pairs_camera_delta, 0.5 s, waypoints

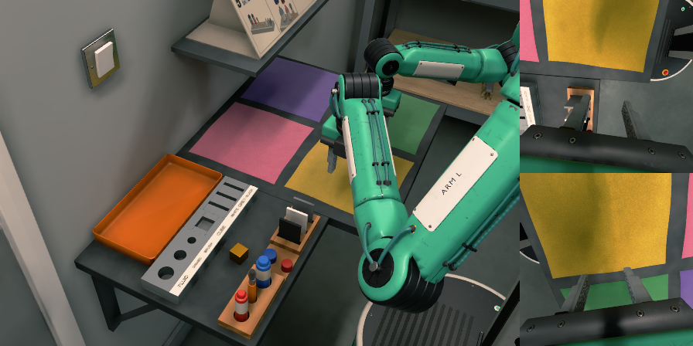R 279 -113 1388, -1 72 70, -88 -33 33, 54. L 181 -2 1168, -1 72 69, 84 38 -38, 50. Base. Camera 947, 2 -72 -69

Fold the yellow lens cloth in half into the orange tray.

R: position x=+0 y=+10 z=+9 rotation rx=+0.0 ry=+1.0 rz=+0.7 grip=-3 | L: position x=+3 y=+12 z=+104 rotation rx=+0.3 ry=-2.0 rz=-1.7 | base forward=+0 left=+0 turn_left=+0.0
